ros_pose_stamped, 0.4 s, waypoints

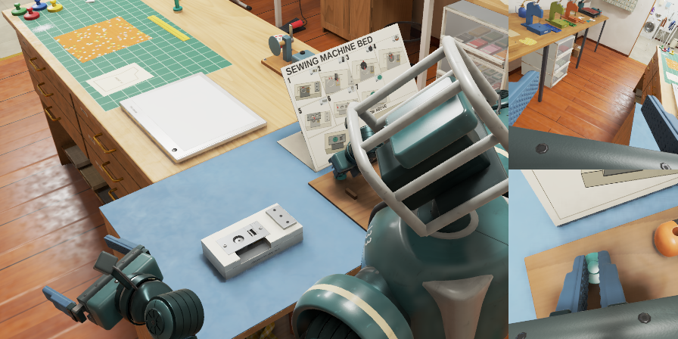R 515 -403 30, 55 -20 -81, -36 -93 -1, 12. L 398 415 404, 99 5 -17, 6 -100 7, 110. Base. Camera -286 704 1082, 57 -56 -60, -74 -67 -8
right_pose: {position: {x: 0.5154, y: -0.4028, z: 0.0304}, orientation: {x: 0.936, y: -0.173, z: 0.302, w: 0.051}}
right_gripper: {position: 0.0124}
left_pose: {position: {x: 0.3984, y: 0.4148, z: 0.4044}, orientation: {x: 0.762, y: 0.046, z: 0.646, w: 0.008}}
left_gripper: {position: 0.1100}
base: {forward: 0.0000, left: 0.0000, turn_left: 0.000}

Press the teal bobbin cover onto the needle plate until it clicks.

right_pose: {position: {x: 0.5175, y: -0.3767, z: 0.0786}, orientation: {x: 0.942, y: -0.142, z: 0.301, w: 0.047}}
right_gripper: {position: 0.0000}
left_pose: {position: {x: 0.3983, y: 0.4148, z: 0.4044}, orientation: {x: 0.762, y: 0.046, z: 0.646, w: 0.008}}
base: {forward: 0.0000, left: -0.0001, turn_left: 0.000}
